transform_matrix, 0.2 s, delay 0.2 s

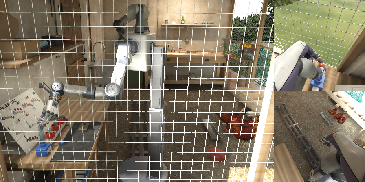R 300 -251 1350, 38 -8 -92, -61 -77 -18, 96, tips 15 -12 123, 21 106 124, 4 106 125, -13 107 122, -28 104 102. L 365 767 1043, 39 52 -76, 80 -60 0, 4, tips 16 -33 125, 16 -60 126, 7 -44 68, -10 -41 61, -21 -40 55. Base. Camera -456 1618 1571, 29 -91 -31, -95 -31 1
right matrix: 0.699 -0.606 0.379 0.300 -0.628 -0.774 -0.081 -0.251 0.342 -0.181 -0.922 1.350; gripper: 0.096; thumb: 0.015 -0.012 0.123; index: 0.021 0.106 0.124; middle: 0.004 0.106 0.125; ring: -0.013 0.107 0.122; little: -0.028 0.104 0.102
left matrix: 0.461 0.798 0.388 0.365 0.609 -0.603 0.516 0.767 0.646 -0.002 -0.764 1.043; gripper: 0.004; thumb: 0.016 -0.033 0.125; index: 0.016 -0.060 0.126; middle: 0.007 -0.044 0.068; ring: -0.010 -0.041 0.061; little: -0.021 -0.040 0.055
base: 0.000 0.000 0.000

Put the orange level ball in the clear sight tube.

left gripper: 0.009; thumb: 0.016 -0.029 0.125; index: 0.015 -0.065 0.126; middle: 0.006 -0.044 0.068; ring: -0.010 -0.041 0.060
